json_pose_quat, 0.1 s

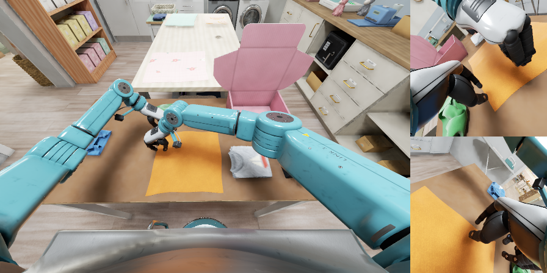R 432 191 862, 0 0 -100, 1 100 0, 11, tips 15 28 125, 15 65 125, 6 43 74. L 544 200 863, 0 -1 -100, 1 100 -1, 8, tips 15 -30 124, 15 -63 125, 7 -43 74. Base. Head 0 54. Camera 137 0 1364, 58 0 -81, 0 -100 0
{"right": {"position": [0.432, 0.191, 0.862], "rotation": [0.001, -0.005, -1.000, -0.002], "gripper": 0.011, "thumb": [0.015, 0.028, 0.125], "index": [0.015, 0.065, 0.125], "middle": [0.006, 0.043, 0.074]}, "left": {"position": [0.544, 0.200, 0.863], "rotation": [0.000, 0.005, 1.000, -0.003], "gripper": 0.008, "thumb": [0.015, -0.030, 0.124], "index": [0.015, -0.063, 0.125], "middle": [0.007, -0.043, 0.074]}, "base": [0.000, 0.000, 0.000], "head": [-0.002, 0.949]}

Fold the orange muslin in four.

{"right": {"position": [0.420, 0.192, 0.862], "gripper": 0.012, "thumb": [0.015, 0.027, 0.125], "index": [0.015, 0.066, 0.126], "middle": [0.006, 0.043, 0.075]}, "left": {"position": [0.545, 0.202, 0.863], "rotation": [0.000, -0.017, 1.000, -0.003], "gripper": 0.011, "thumb": [0.015, -0.028, 0.124], "index": [0.015, -0.065, 0.125]}}
